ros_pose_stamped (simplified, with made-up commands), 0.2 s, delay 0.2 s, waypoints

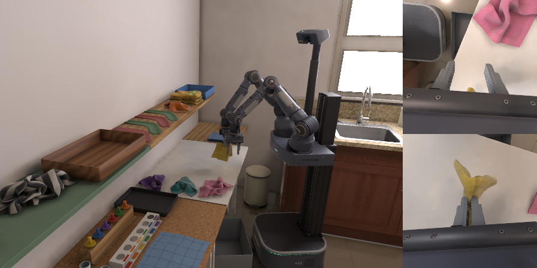R 494 -114 912, 0 0 -100, 0 100 0, 4. L 473 104 942, 0 0 -100, 100 0 0, 51. Base. Camera 808 1821 1670, -7 -94 -33, -100 7 1
right_pose: {position: {x: 0.4941, y: -0.1137, z: 0.9124}, orientation: {x: 0.000, y: -1.000, z: -0.001, w: 0.000}}
right_gripper: {position: 0.0044}
left_pose: {position: {x: 0.4730, y: 0.1036, z: 0.9422}, orientation: {x: 0.709, y: 0.706, z: -0.002, w: 0.002}}
left_gripper: {position: 0.0509}
base: {forward: 0.0000, left: 0.0000, turn_left: 0.000}

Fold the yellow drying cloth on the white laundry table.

right_pose: {position: {x: 0.4958, y: -0.1178, z: 0.9124}, orientation: {x: 0.013, y: -1.000, z: 0.004, w: -0.001}}
right_gripper: {position: 0.0063}
left_pose: {position: {x: 0.4730, y: 0.1036, z: 0.9422}, orientation: {x: 0.709, y: 0.705, z: 0.001, w: 0.000}}
base: {forward: 0.0003, left: 0.0006, turn_left: -0.001}
